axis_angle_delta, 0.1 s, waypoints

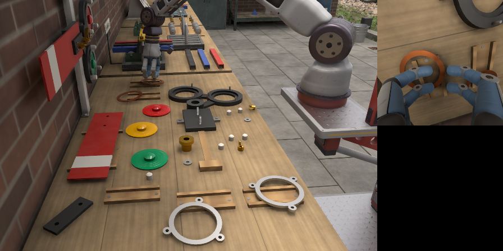R 872 -356 38, 9 14 -99, 17 97 15, 24, tips 18 -20 131, 18 20 131, -18 20 131, -18 -20 131. Base. Camera 833 1011 522, -8 -88 -47, -100 9 -1

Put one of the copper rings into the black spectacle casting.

position: 0.4 0.4 -1.7; rotation: -0.73 -0.02 0.68 0.5; gripper: 2.4; index: 0.0 0.1 0.0; middle: 0.0 0.1 0.0; ring: 0.0 -0.1 0.0
base: -0.1 0.0 0.0
